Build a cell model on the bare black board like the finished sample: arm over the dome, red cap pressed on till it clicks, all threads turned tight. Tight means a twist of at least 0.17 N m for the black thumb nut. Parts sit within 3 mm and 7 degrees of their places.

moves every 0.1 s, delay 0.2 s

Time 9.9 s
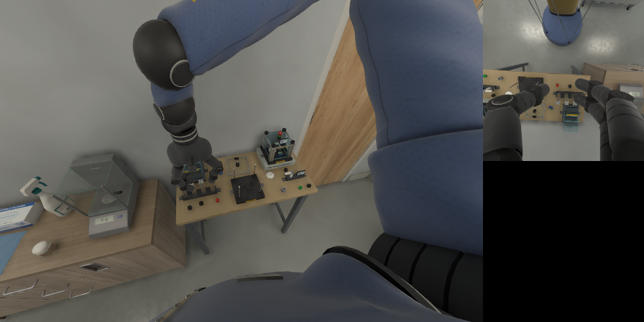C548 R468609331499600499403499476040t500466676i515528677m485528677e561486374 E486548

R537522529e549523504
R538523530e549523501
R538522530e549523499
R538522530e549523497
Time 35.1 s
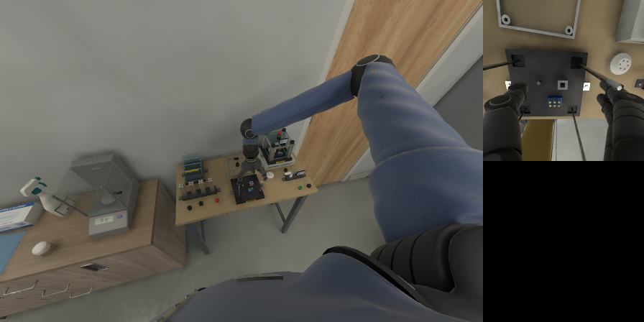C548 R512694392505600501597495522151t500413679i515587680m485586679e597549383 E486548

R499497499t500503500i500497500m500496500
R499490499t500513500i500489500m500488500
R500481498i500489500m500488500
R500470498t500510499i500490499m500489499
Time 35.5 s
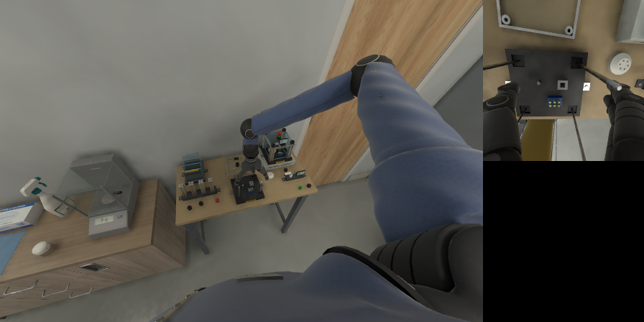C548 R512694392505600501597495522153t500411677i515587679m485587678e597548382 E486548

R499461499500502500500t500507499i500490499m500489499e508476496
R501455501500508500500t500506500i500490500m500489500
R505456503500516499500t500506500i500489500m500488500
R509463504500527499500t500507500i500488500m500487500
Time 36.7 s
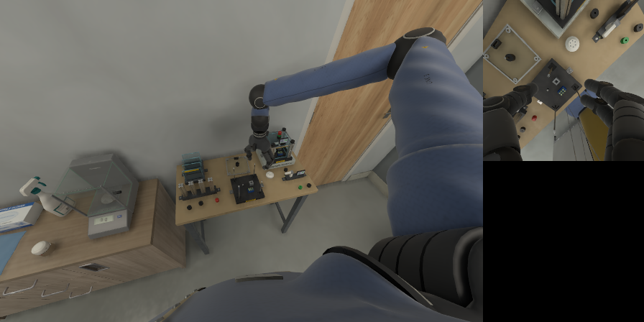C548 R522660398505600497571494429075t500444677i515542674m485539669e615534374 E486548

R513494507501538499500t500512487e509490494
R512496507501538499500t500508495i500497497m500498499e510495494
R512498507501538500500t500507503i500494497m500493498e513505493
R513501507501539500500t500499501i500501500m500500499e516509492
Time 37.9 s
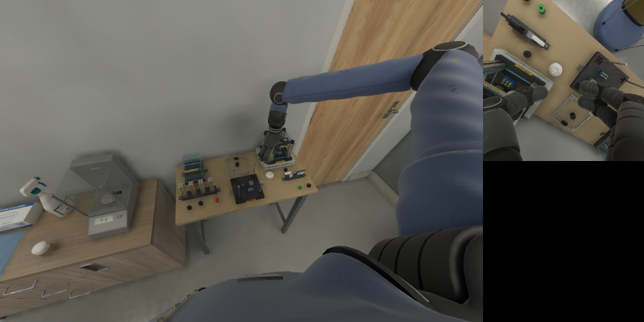C548 R539665409499600498421498439053t500462664i515537664m485537665e629541366 E486548

R507542504502523500500e502528500
R504545501502514500500
R502544500502507500500
R500541499
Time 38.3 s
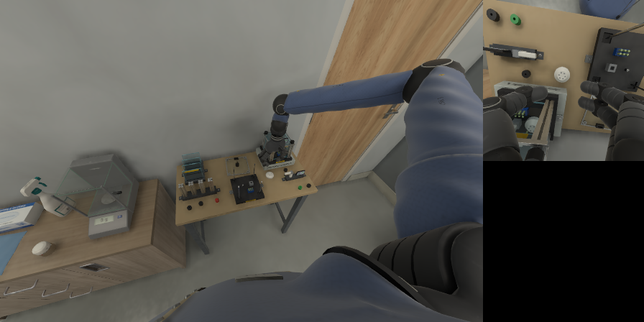C548 R543681412500600500403500475054t500461663i515537664m485537665e629551366 E486548

R499537499
R499528498
R499518498
R499508498
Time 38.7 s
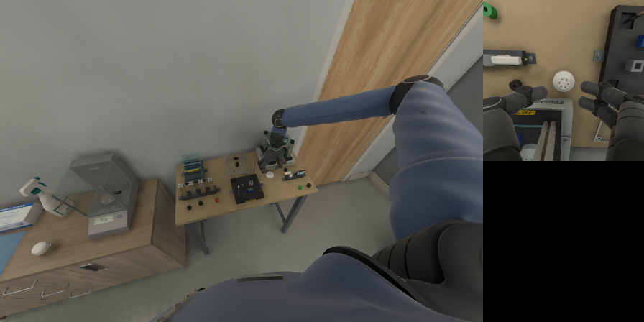C548 R543699412500600500402500479054t500461663i515537664m485537665e626561368 E486548

hold
hold
hold
hold
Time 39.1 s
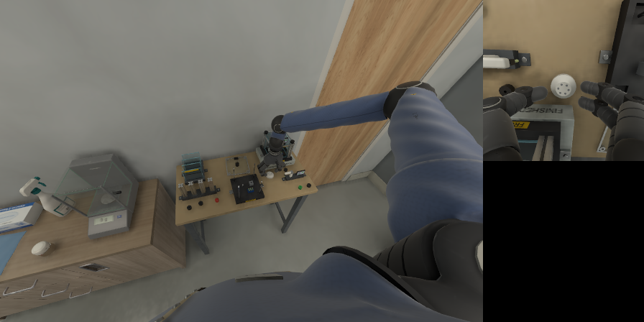C548 R543703412500600501402500478054t500461663i515537664m485537665e626562368 E486548

R499500499500491500500
R499502499500482500500
R499506499500477500500
R499510499500477500500
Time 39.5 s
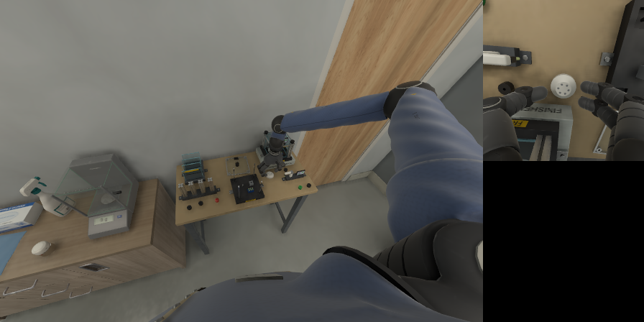C548 R543703412500600501406500466054t500461663i515537664m485537665e626562368 E486548

R500512499500485500500
R499511499
R499506499
hold
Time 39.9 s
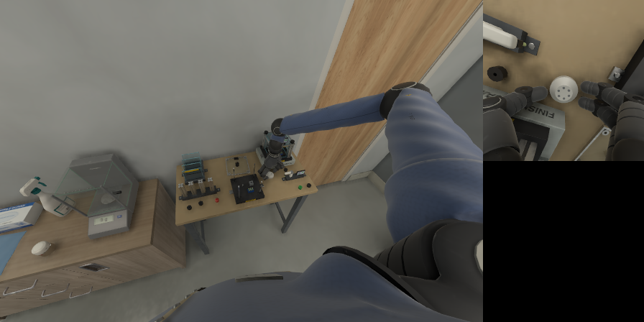C548 R543708412500600500416500446054t500461663i515537664m485537665e624564369 E486548

hold
R499499498
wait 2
Rt500504495i500495496m500495495
R499500499
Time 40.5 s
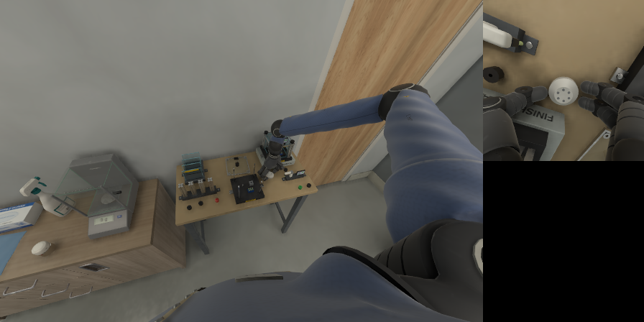C548 R543709412499600501416500447054t500461663i515537664m485537665e624564369 E486548

R499501499
Rt500501499i500497499m500497499
R500499499t500501500i500494499m500495500
R500499499t500502500
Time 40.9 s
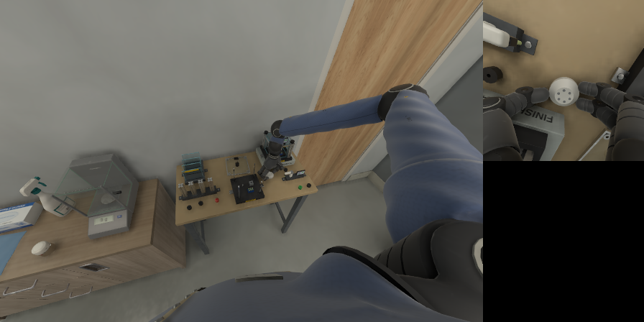C548 R543710412499600501416500447045t500465658i515532660m485532660e624565369 E486548

Rt500499502i500500499m500500499
Rt500502500i500500499m500500499
Rt500504500i500498499m500498499
Rt500505499i500497499
R499498499t500502499i500498500
R499492498m500498500
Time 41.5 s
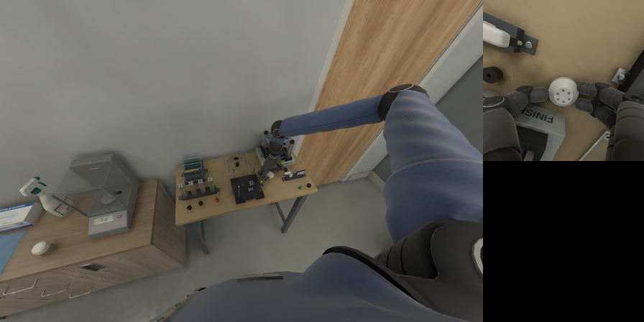C548 R543710412500600501415500447042t500466659i515530660m485530660e624565369 E486548

R499482498t500503498i500496499m500496499e503490499
R499467499t500504498i500496499e506481498
R499454499i500496499m500496499e509478496
R496446497500504500500t500505498i500495499e510478495
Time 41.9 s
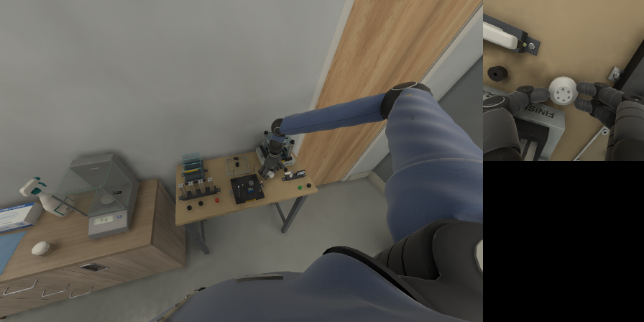C548 R543704412499600501416500446041t500466659i515529660m485530660e626561368 E486548

R491444494500511500500m500495499e507477497
R482446490499521500500t500506498e501479500
R475452487499531500500
R470461484499537500500
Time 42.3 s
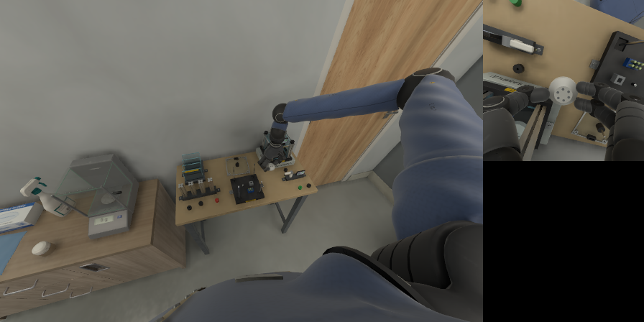C548 R539681410499600502408500461041t500466659i515529660m485529660e629550367 E486548

R468471482499540499500
R468480482499541500500
R468487483499540500500
R468493483499540500500e479501512
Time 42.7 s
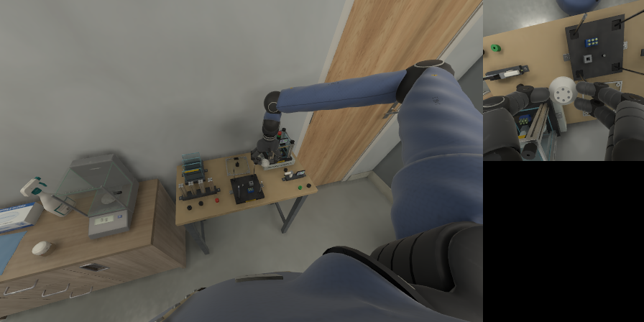C548 R527669403499600502401499516041t500466659i515529660m485529660e624549370 E486548

R467499482499540500500
R467505482499541500500
R468515482499541500500e475519512
R467525482500542501500e475522511
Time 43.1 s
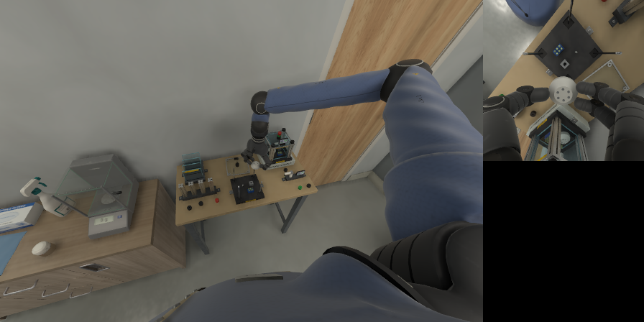C548 R514668397499600501427499569041t500466659i515529660m485529660e615551375 E486548

R471537484500537501500
R477545486500530500500
R484551490500520500500
R490551494501511501500e488534500
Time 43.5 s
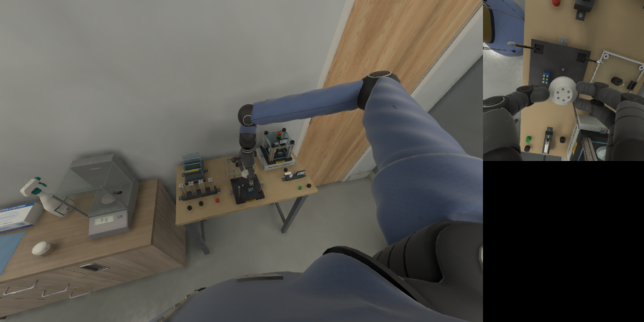C548 R502683390499600500473500596041t500466659i515529660m485529660e603563380 E486548

R497541497501504501500
R499526498
R500512499
R500503499
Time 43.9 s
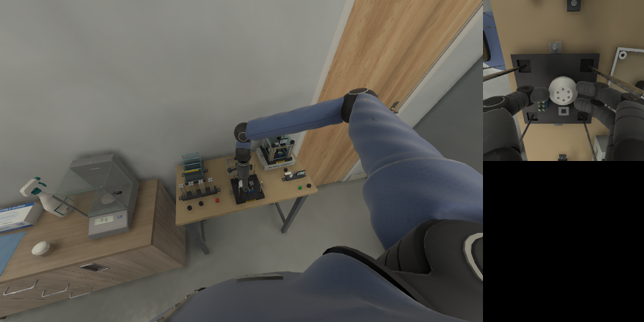C548 R499701389499600500483500599041t500466659i515529660m485529660e599574380 E486548

hold
hold
hold
R499499499500501500500
hold
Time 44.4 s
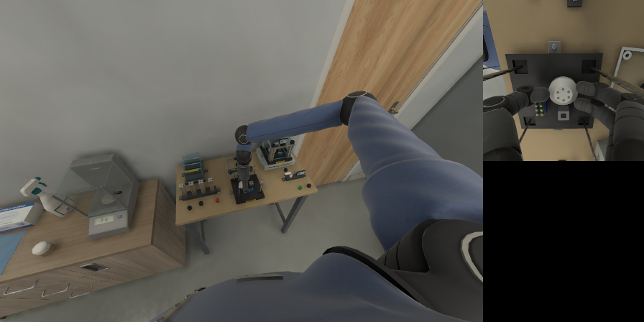C548 R499702389499600501483499598041t500466659i515529660m485529660e599575380 E486548

hold
hold
R499498498501502501500
R499498498502504501500
R500500499502504501500
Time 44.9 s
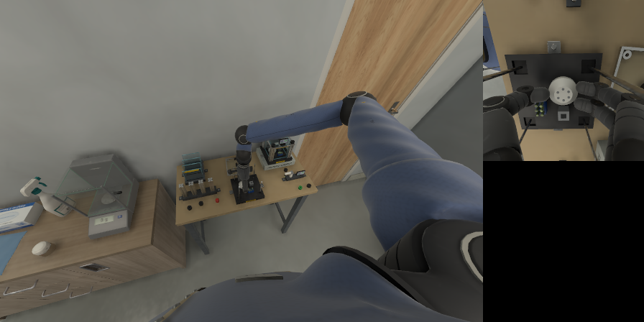C548 R499702389499600501484499599041t500466659i515529660m485529660e600575379 E486548

R500502499
R500504499
R499505499
hold
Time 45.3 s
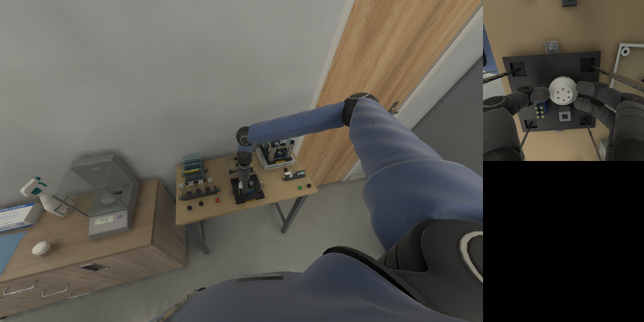C548 R500703389497600503488497599041t500466659i515529661m485529661e601576379 E486548

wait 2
Rt500504499i500496499m500496499
R500498499t500501500i500499500m500499500
R500497499t500499500i500501500m500501500
R499496499t500498500i500503500m500503500
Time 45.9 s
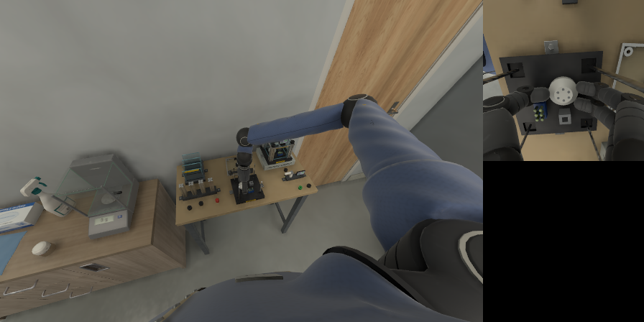C548 R500705389497600502488497599041t500466659i515529661m485529661e601577379 E486548

R499492499t500496500i500504500m500504500
R499488499t500495503i500507503m500507503
R499483499t500497503e503490501
R499482498t500499503e502490501
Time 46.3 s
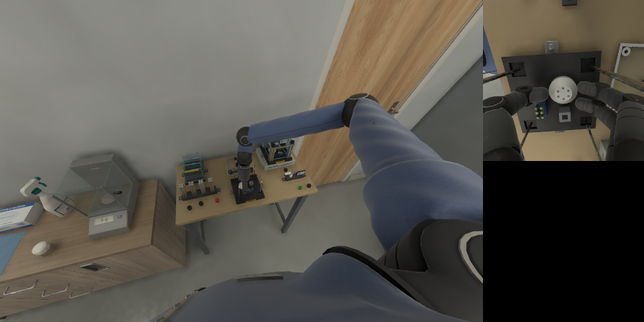C548 R500702389497600503488497599049t500462660i515533661m485534661e601576379 E486548

R499487498e501492501
Re501498500
hold
hold
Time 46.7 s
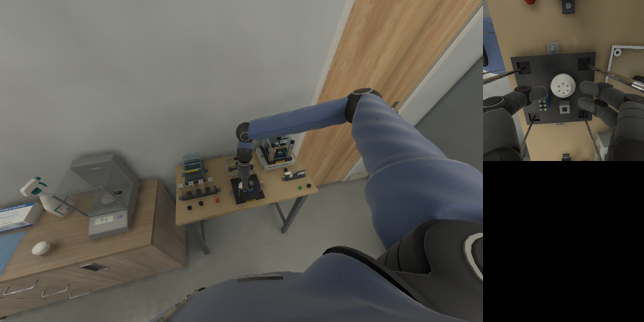C548 R499697389497600503488497599053t500461663i515537664m485537664e602572379 E486548

hold
Rt500493506i500507506m500507506
Rt500479513i500524514m500523514
Rt500462515i500537515m500537515
Rt500459508i500542508m500542508
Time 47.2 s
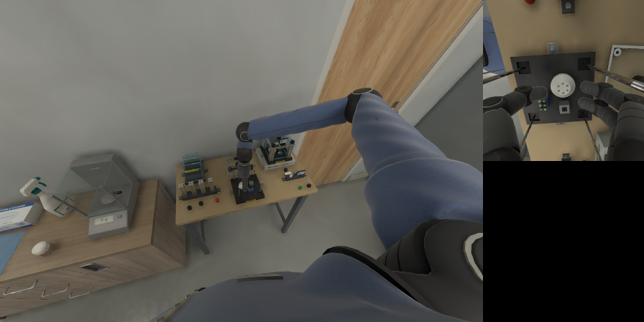C548 R500697389497600503488497599062t500457667i515542668m485542668e602572379 E486548

Ri500525501m500526501
Ri500515498m500515498
Rt500494498
Rt500496499
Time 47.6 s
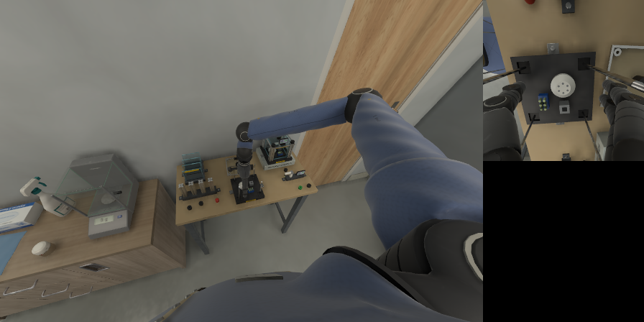C548 R500697389497600503488497599151t500413678i515586679m485586679e602572379 E486548

hold
R500497499t500506500i500495500m500495500
R500492499t500512500i500487500m500487500
R499486499t500511500
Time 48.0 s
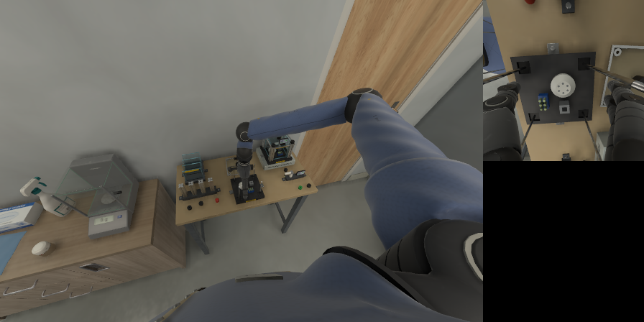C548 R500697389497600503488497599153t500409677i515591678m485591678e602572379 E486548

R499478498t500509499i500489499m500489499
R500472498500499500500t500507500i500489500m500489500
R501466499499497500500t500506500i500488500m500488500e506480500
R503463500499494500500t500506500i500488500m500488500e509477499
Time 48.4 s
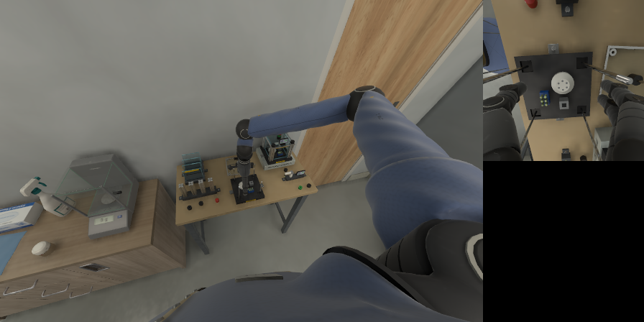C548 R500690389497600503488497599130t500423677i515575678m485575678e603568379 E486548

R507463501500489500500t500506500i500488500m500488500e512476497
R512466502500485499500t500507499i500488500m500488500e512468497
R516469503499479499500t500508499i500488500m500488500e513461497
R518473503499475499500t500509500i500488500m500488500e517469494
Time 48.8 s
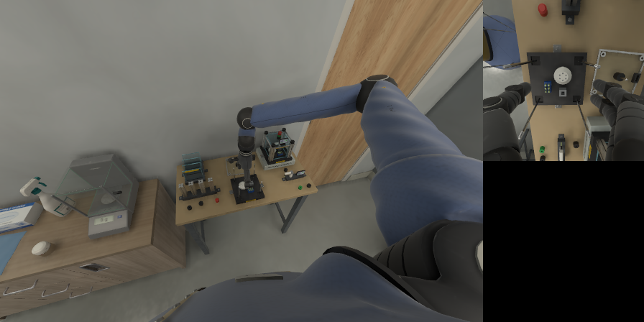C548 R502676390496600503476497597107t500431677i515560678m485560678e608557378 E486548

R520479504499473500500t500509500i500488500m500488500e521482490
R522483504499471500500t500510500i500488500m500488500e522488489
R523488504499470500500t500510500i500488500m500488500e521489489
R523489505499470500500t500510500i500488500m500488500
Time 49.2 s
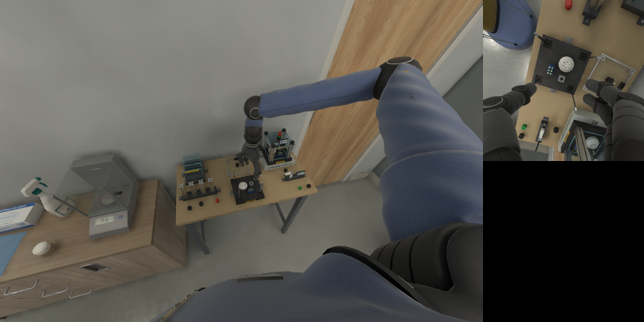C548 R511666392496600501443497582081t500442677i515545678m485545678e615546375 E486548

R522494505499470500500t500512500i500489500m500489500
R522496505499470500500t500512500i500495500m500495500
R522497504500470500500t500512500i500496500m500496500
R522498504500470500500t500512500e514495491
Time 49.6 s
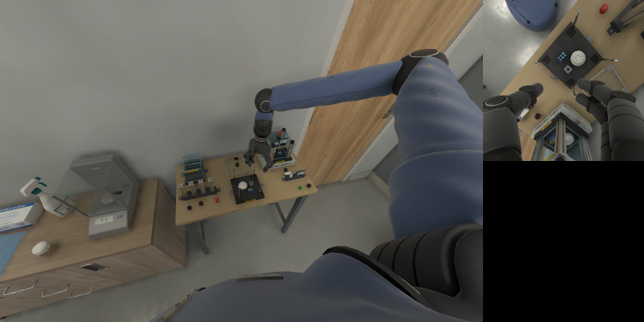C548 R520663394496600498413498549054t500455677i515532678m485531678e623543370 E486548

R523499504500470500500t500505499i500494499m500494499e513494491
R523501504500470500500t500502500i500499500m500499500
R523502504500470500500t500504499i500497499m500497499
R523502505499470500500t500512497i500493498m500493498
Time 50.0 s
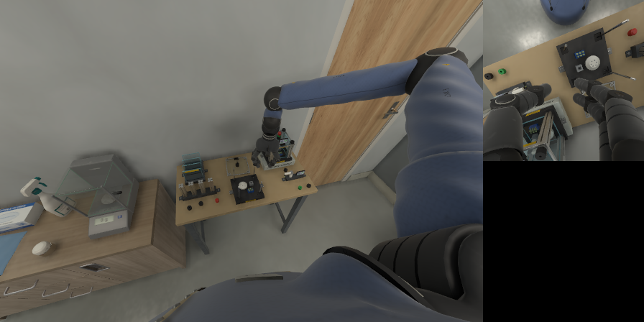C548 R530663396497600497400498507038t500467676i515527678m485527678e629541366 E486548

R522504505499470501500t500501500i500501500m500501500e511497492
R522505504500470501500t500498501i500504501m500504501e512498491
R522505504500470501500e513501491
R523506504500470501500e510503492
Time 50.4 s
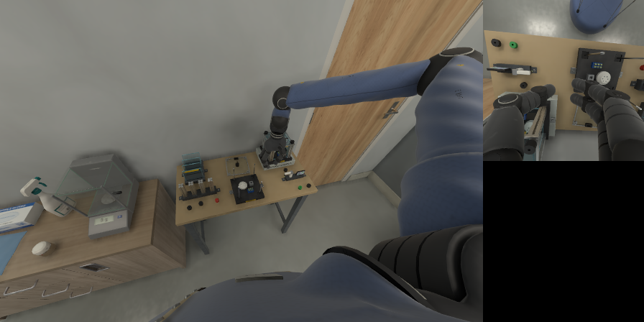C548 R540665399498600495407496463030t500472675i515525677m485525677e634540363 E486548

R522507504500470501500e509500493
R522508504500470501500
R522508505500470501500e511507492
R523510504500470501500e511509492
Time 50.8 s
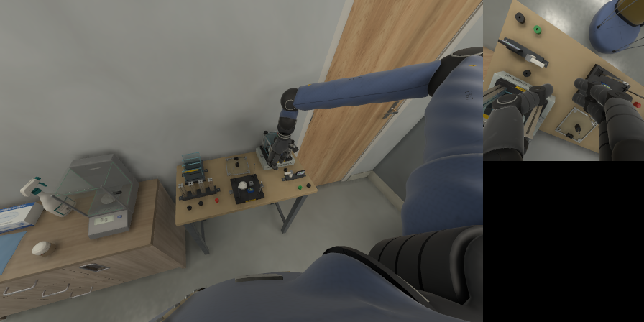C548 R550668401499600494432495427037t500470676i515529678m485529678e639540359 E486548

R523511504500470501500e511506492
R522511504501470501500
R522514504501470501500
R522515504500470501500
